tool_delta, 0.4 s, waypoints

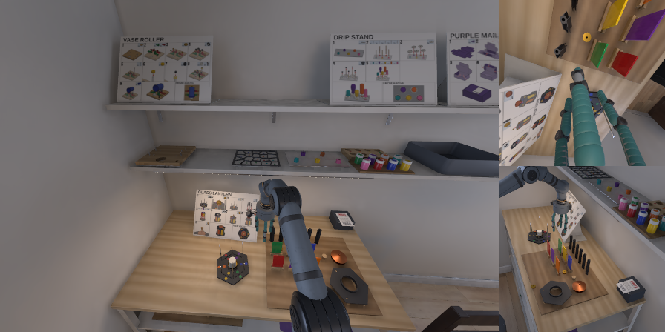R 82 756 642, -1 100 0, 85 1 -53, 70. Base. Camera 918, 0 47 88, 100 0 0

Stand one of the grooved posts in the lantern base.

R507504502500501500500 B500500500
